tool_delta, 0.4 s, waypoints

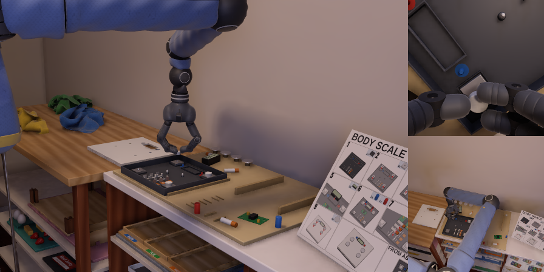R -79 527 1756, -3 100 0, -100 -3 4, 7, tips 0 -17 158, 15 10 160, -15 16 160. Base. Camera 588, 0 26 97, 100 -2 0

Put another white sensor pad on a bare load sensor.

R498501502500499500497t500501499i500501500m500498499 B500500500
